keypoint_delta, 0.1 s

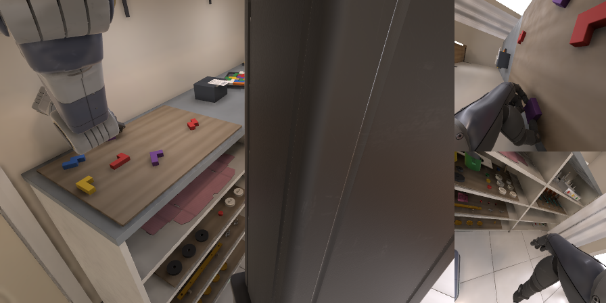R 329 702 534, 0 100 -1, -23 1 97, 96, tips 15 -12 123, 21 106 124, 4 106 125, -13 107 122, -28 104 102. L -439 444 781, -25 88 41, -85 1 -53, 22, tips 16 -20 107, 17 -71 108, 6 -44 74, -10 -40 66, -21 -39 59. Base. Camera 1327, -2 56 83, 100 4 0

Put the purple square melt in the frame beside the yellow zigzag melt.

R500500500500500500500500500t500500500 L500500500513500508486500492t501494498i501507498m501500498r500500497l501500497
